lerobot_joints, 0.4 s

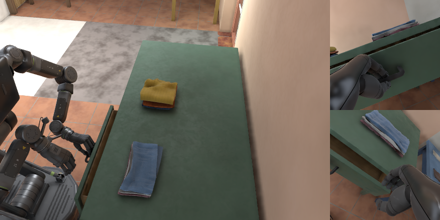R joints 50 43 -54 136 37 -104 68, 383 -148 874, -9 -1 -100, 100 0 -9, 34, tips 15 22 124, 21 72 125, 4 71 125, -12 72 121, -28 73 109. L joints 39 39 -101 107 -55 -65 130, 397 57 693, 54 -39 -74, -81 -1 -59, 0, tips 16 -43 122, 21 -54 125, 5 -47 122, -13 -49 122, -28 -52 109. Torso joints 256. Base. Camera 871 -815 1878, -7 73 -68, 99 12 2
{"right_j1.pos": 50.3, "right_j2.pos": 42.9, "right_j3.pos": -54.4, "right_j4.pos": 135.8, "right_j5.pos": 36.8, "right_j6.pos": -103.8, "right_j7.pos": 67.8, "right_grip.pos": 36, "right_thumb_x.pos": 15.3, "right_thumb_y.pos": 22.2, "right_thumb_z.pos": 124.1, "right_index_x.pos": 20.6, "right_index_y.pos": 71.8, "right_index_z.pos": 125.0, "right_middle_x.pos": 3.5, "right_middle_y.pos": 71.4, "right_middle_z.pos": 125.3, "right_ring_x.pos": -12.4, "right_ring_y.pos": 71.5, "right_ring_z.pos": 121.1, "right_little_x.pos": -27.8, "right_little_y.pos": 73.4, "right_little_z.pos": 109.2, "left_j1.pos": 39.1, "left_j2.pos": 39.0, "left_j3.pos": -101.3, "left_j4.pos": 106.7, "left_j5.pos": -55.4, "left_j6.pos": -64.6, "left_j7.pos": 129.6, "left_grip.pos": 0, "left_thumb_x.pos": 16.4, "left_thumb_y.pos": -43.1, "left_thumb_z.pos": 122.1, "left_index_x.pos": 20.7, "left_index_y.pos": -54.5, "left_index_z.pos": 125.2, "left_middle_x.pos": 5.4, "left_middle_y.pos": -46.8, "left_middle_z.pos": 121.8, "left_ring_x.pos": -12.5, "left_ring_y.pos": -48.8, "left_ring_z.pos": 121.9, "left_little_x.pos": -27.7, "left_little_y.pos": -51.6, "left_little_z.pos": 109.2, "t1.pos": 255.5, "forward.pos": 0.0, "left.pos": 0.0, "turn_left.pos": 0.0}

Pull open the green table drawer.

{"right_j1.pos": 50.3, "right_j2.pos": 42.9, "right_j3.pos": -54.4, "right_j4.pos": 135.9, "right_j5.pos": 36.7, "right_j6.pos": -103.8, "right_j7.pos": 67.8, "right_grip.pos": 36, "right_thumb_x.pos": 15.2, "right_thumb_y.pos": 22.5, "right_thumb_z.pos": 123.9, "right_index_x.pos": 20.5, "right_index_y.pos": 72.5, "right_index_z.pos": 125.2, "right_middle_x.pos": 3.5, "right_middle_y.pos": 71.3, "right_middle_z.pos": 125.3, "right_ring_x.pos": -12.4, "right_ring_y.pos": 71.6, "right_ring_z.pos": 121.1, "right_little_x.pos": -28.2, "right_little_y.pos": 73.7, "right_little_z.pos": 109.8, "left_j1.pos": 34.8, "left_j2.pos": 40.3, "left_j3.pos": -102.4, "left_j4.pos": 111.0, "left_j5.pos": -58.9, "left_j6.pos": -68.4, "left_j7.pos": 127.9, "left_grip.pos": 0, "left_thumb_x.pos": 21.3, "left_thumb_y.pos": -80.1, "left_thumb_z.pos": 97.6, "left_index_x.pos": 19.1, "left_index_y.pos": -29.7, "left_index_z.pos": 112.1, "left_middle_x.pos": 4.3, "left_middle_y.pos": -41.6, "left_middle_z.pos": 119.4, "left_ring_x.pos": -12.5, "left_ring_y.pos": -49.5, "left_ring_z.pos": 121.9, "left_little_x.pos": -26.9, "left_little_y.pos": -48.8, "left_little_z.pos": 108.2, "t1.pos": 255.8, "forward.pos": 0.1, "left.pos": 0.0, "turn_left.pos": 0.0}
